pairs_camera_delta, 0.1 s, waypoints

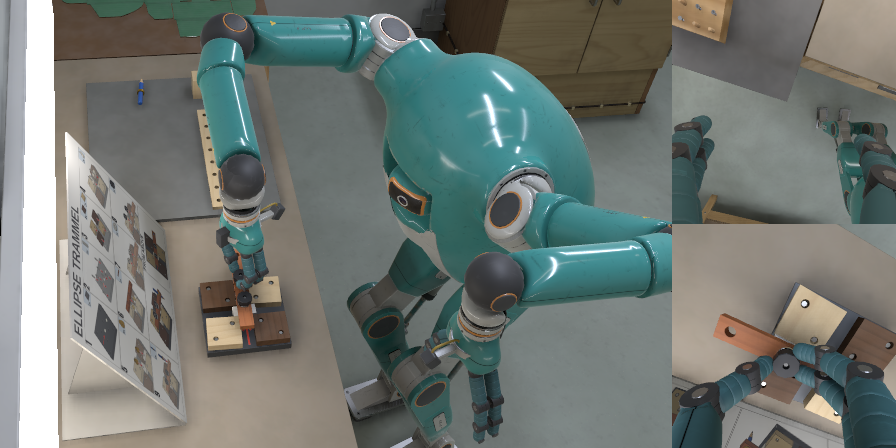R -167 84 1641, -9 67 73, 64 60 -48, 17, tips 0 -18 145, 12 16 146, -12 17 146. L 171 229 1318, -9 68 73, -46 -68 57, 126, tips 0 75 145, 12 -74 147, -12 -74 147. Base. Camera 1339, 9 -68 -73

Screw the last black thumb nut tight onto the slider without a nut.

R: position x=+0 y=+0 z=-1 rotation rx=-2.5 ry=+18.3 rz=+19.7 grip=-15 thumb thumb_x=+0 thumb_y=+7 thumb_z=-2 index index_x=+0 index_y=-6 index_z=-2 middle middle_x=+0 middle_y=-6 middle_z=-2 | L: position x=+0 y=+0 z=+0 | base forward=+0 left=+0 turn_left=+0.0
